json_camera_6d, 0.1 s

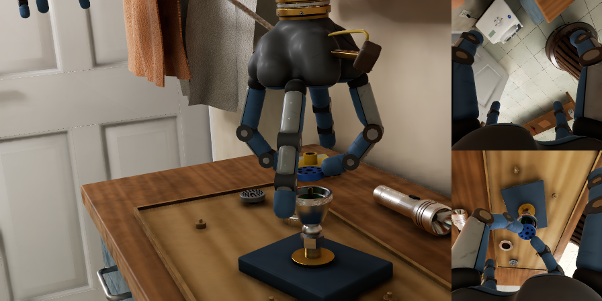R 99 26 717, 7 96 26, -95 -1 32, 28, tips 0 -23 163, 132 0 168, 0 24 163, -132 0 169. L -405 -299 1269, 14 96 23, 45 15 -88, 195, tips 0 110 179, 110 0 179, 0 -110 179, -110 0 179. Camera 355, -7 -96 -26
{"right": {"position": [0.099, 0.026, 0.717], "rotation": [-0.315, 0.266, -0.911, -0.946, -0.014, 0.323], "gripper": 0.028, "thumb": [0.000, -0.023, 0.163], "index": [0.132, 0.000, 0.168], "middle": [0.000, 0.024, 0.163], "ring": [-0.132, 0.000, 0.169]}, "left": {"position": [-0.405, -0.299, 1.269], "rotation": [0.880, -0.232, 0.414, 0.452, 0.146, -0.880], "gripper": 0.195, "thumb": [0.000, 0.110, 0.179], "index": [0.110, 0.000, 0.179], "middle": [0.000, -0.110, 0.179], "ring": [-0.110, 0.000, 0.179]}}

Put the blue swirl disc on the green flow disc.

{"right": {"position": [0.099, 0.028, 0.717], "rotation": [-0.315, 0.266, -0.911, -0.946, -0.014, 0.323], "gripper": 0.013, "thumb": [0.000, -0.021, 0.162], "index": [0.132, 0.000, 0.169], "middle": [0.000, 0.021, 0.161], "ring": [-0.132, 0.000, 0.168]}, "left": {"position": [-0.405, -0.299, 1.269], "rotation": [0.880, -0.232, 0.414, 0.452, 0.145, -0.880], "gripper": 0.195, "thumb": [0.000, 0.110, 0.179], "index": [0.110, 0.000, 0.179], "middle": [0.000, -0.110, 0.179], "ring": [-0.110, 0.000, 0.179]}}
